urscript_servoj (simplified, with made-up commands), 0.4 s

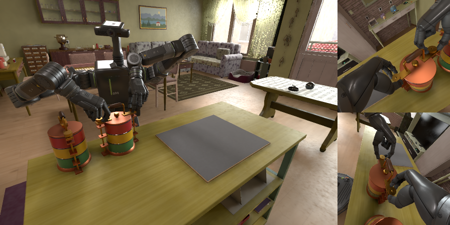R joints 102 42 -67 86 116 -84 -21, 510 -130 182, -20 6 -98, 28 96 0, 23, tips 15 27 124, 24 65 125, 6 65 124, -9 42 57, -22 41 52. L joints 142 26 -106 121 84 -73 111, 449 19 181, 4 -20 -98, -98 -18 0, 18, tips 27 -30 123, 24 -67 126, 4 -59 122, -10 -40 58, -22 -41 52. Torso joints 168. Base. Camera 1186 -70 508, -85 30 -43, 33 94 1
right: servoj([1.7782, 0.7252, -1.1777, 1.5007, 2.0192, -1.4733, -0.3692])
right: rq_move(194)
right: set_thumb([0.015, 0.027, 0.124])
right: set_index([0.024, 0.065, 0.125])
right: set_middle([0.006, 0.065, 0.124])
right: set_ring([-0.009, 0.042, 0.057])
right: set_little([-0.022, 0.041, 0.052])
left: servoj([2.4806, 0.4486, -1.8527, 2.1136, 1.4679, -1.2692, 1.9379])
left: rq_move(207)
left: set_thumb([0.027, -0.030, 0.123])
left: set_index([0.024, -0.067, 0.126])
left: set_middle([0.004, -0.059, 0.122])
left: set_ring([-0.010, -0.040, 0.058])
left: set_little([-0.022, -0.041, 0.052])
set_torso([0.168])
set_base([0.000, 0.000, 0.0000])

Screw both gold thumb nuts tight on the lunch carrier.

right: rq_move(164)
right: set_thumb([0.014, 0.021, 0.124])
right: set_index([0.024, 0.071, 0.125])
right: set_middle([0.006, 0.070, 0.124])
right: set_ring([-0.010, 0.041, 0.063])
right: set_little([-0.021, 0.040, 0.056])
left: servoj([2.4825, 0.4489, -1.8494, 2.1117, 1.4707, -1.2688, 1.9374])
left: rq_move(161)
left: set_thumb([0.019, -0.022, 0.124])
left: set_index([0.024, -0.074, 0.125])
left: set_middle([0.005, -0.073, 0.124])
left: set_ring([-0.010, -0.040, 0.060])
left: set_little([-0.022, -0.041, 0.055])
set_base([0.000, 0.000, -0.0004])
